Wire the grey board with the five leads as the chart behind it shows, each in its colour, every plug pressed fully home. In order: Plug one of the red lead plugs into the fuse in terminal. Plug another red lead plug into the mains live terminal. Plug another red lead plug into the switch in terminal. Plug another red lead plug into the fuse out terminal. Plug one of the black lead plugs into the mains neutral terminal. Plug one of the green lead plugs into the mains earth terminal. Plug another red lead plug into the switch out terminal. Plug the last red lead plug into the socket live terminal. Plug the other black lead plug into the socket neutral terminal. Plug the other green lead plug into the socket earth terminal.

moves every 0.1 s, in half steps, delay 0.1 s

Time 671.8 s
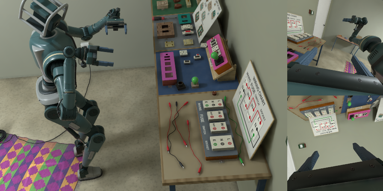C542 R436756611595529506492503600110e375798560 L428793725511507401401487489110e362832794

hold
R500496500 L500496500
R500484500e500484500 L500484500e500484500
R500468500e500468500 L500468500e500466500
R500456500e500456500 L500454500e501456501
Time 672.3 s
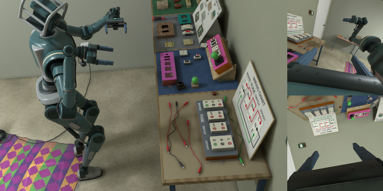C542 R436755611595529506492503600110e375796560 L428791725511507401402487489110e362831794

R500450500e501450499 L500450500e504456502
R500456500e501454499 L500456500e503460500
R500462500e500462500 L500464500e500464500
R500464500e500466500 L500466500e499464499
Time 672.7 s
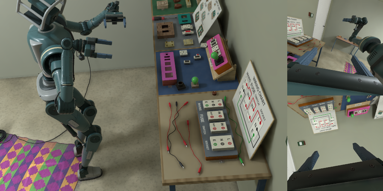C542 R436743611595529506492503600110e375786560 L428780725511507401402487488110e362821794

R500460500e500462500 L500460500e500460500
R500462500e500462500 L500460500e500460500
R500462500e500462500 L500462500e500460500
R500470500e499472501 L500470500e496466498
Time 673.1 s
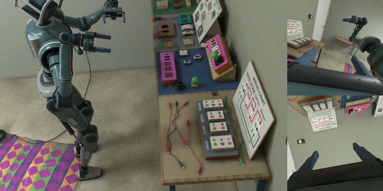C542 R436735611595529506492503600110e375777560 L428771725511507401401487489110e362813794

R500486500e497486503 L500486500e494478497
hold
R500500500
hold
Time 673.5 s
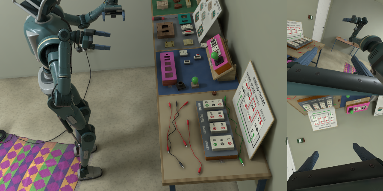C542 R436732611595529506492503600110e375773560 L428768725511507401401487488110e361808794

hold
L500498500
B502499499
B508496497
B516491495
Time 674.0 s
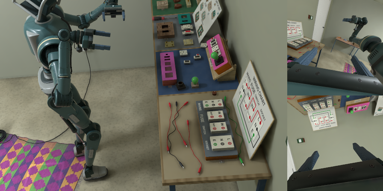C542 R436732611596529506492503600110e375773560 L428768725511507401401487489110e362808794

B524487493
B531483490
B538480487
B543477486
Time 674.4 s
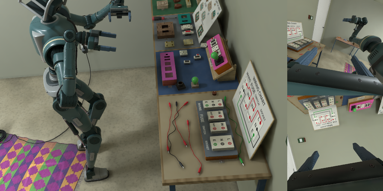C542 R445731606596529504495503600110e383773557 L440768720508507401401487491110e375808790

B548474484
B552472483
B555470482
B558469481
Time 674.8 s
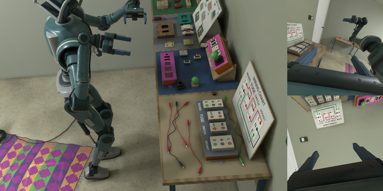C542 R464732594596529500499503600110e400773549 L464768709504507400401487496110e403808782

B559468480
B560467480
B560467480
B558468481
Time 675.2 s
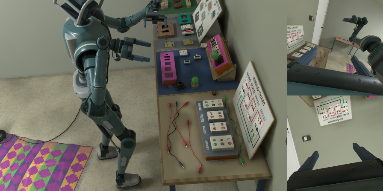C542 R487732579595529494505503600110e420773537 L495768694497507400401487502110e438808770

B556469481
B552472482
B548474484
B544476486
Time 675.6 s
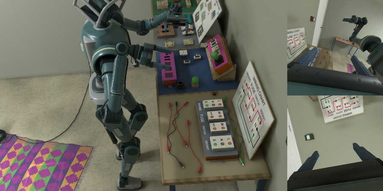C542 R509732562595529488511503599110e439773525 L523768677492507401401487508110e471808757

B539479487
B532483489
B525487492
B519490494
